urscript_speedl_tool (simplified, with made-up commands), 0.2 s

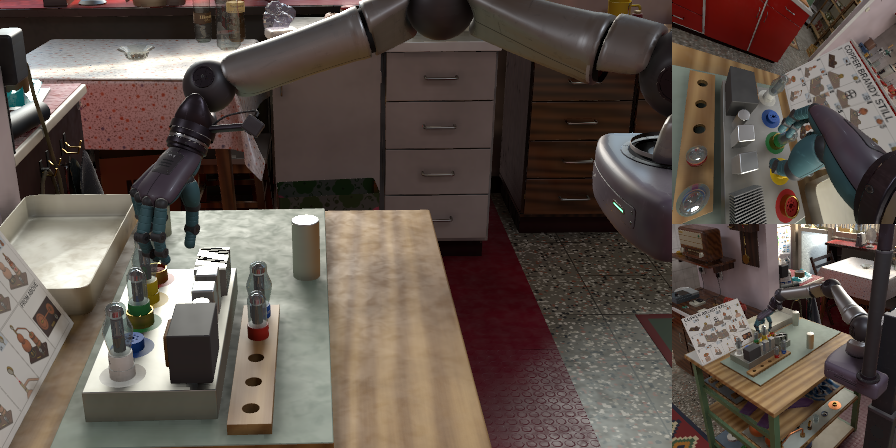R -234 535 1196, 1 100 -1, -56 0 -83, 44, tips 15 17 125, 24 76 125, 6 76 125, -10 40 63, -22 40 58. Base. Camera 703, 0 39 92, 100 1 0

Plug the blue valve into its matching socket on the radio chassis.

speedl(in_tool([0.058, -0.076, 0.001, 0.01, -0.01, -0.71]), a=5)
rq_move(138)
set_thumb([0.000, 0.000, 0.000])
set_index([0.000, 0.000, 0.000])
set_middle([0.000, 0.000, 0.000])
set_ring([0.000, 0.000, 0.006])
set_little([0.000, 0.000, 0.000])
set_base([0.000, 0.000, 0.00])
